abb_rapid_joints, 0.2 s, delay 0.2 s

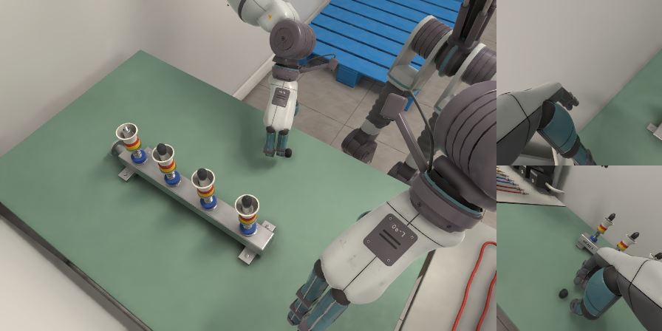R joints 90 57 -112 132 20 -53 72, 483 -117 52, 0 -1 -100, 87 49 0, 31, tips 21 32 153, 33 83 155, 9 84 155. L joints 66 43 -34 112 43 -95 39, 729 242 323, 0 0 -100, -100 0 0, 119, tips 21 13 152, 30 -130 154, 6 -130 154. Torso joints 523. Base. Camera 900 271 794, -35 -43 -83, -77 64 -2
T_ROB_R: MoveAbsJ [89.8,56.9,-112.4,132.3,19.6,-53.4,71.8], vmax, fine, tool0;
T_ROB_R: g_MoveTo 31.5;
T_ROB_R: Set_thumb [21.5,31.7,153.2];
T_ROB_R: Set_index [33.3,83.3,154.5];
T_ROB_R: Set_middle [9.1,83.9,154.8];
T_ROB_L: MoveAbsJ [66.0,43.1,-33.8,111.7,42.6,-94.8,39.2], vmax, fine, tool0;
T_ROB_L: g_MoveTo 119.0;
T_ROB_L: Set_thumb [21.4,13.5,151.9];
T_ROB_L: Set_index [30.0,-129.6,153.6];
T_ROB_L: Set_middle [5.8,-130.1,154.5];
Set_torso [523.0];
Set_base [0.0,0.0,0.0];

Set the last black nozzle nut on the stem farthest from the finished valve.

T_ROB_R: MoveAbsJ [87.0,54.7,-111.9,132.0,16.8,-55.3,73.7], vmax, fine, tool0;
T_ROB_R: g_MoveTo 21.6;
T_ROB_R: Set_thumb [21.5,36.7,153.2];
T_ROB_R: Set_index [33.3,78.3,154.5];
T_ROB_R: Set_middle [9.1,77.9,154.8];
Set_base [0.1,0.0,0.0];
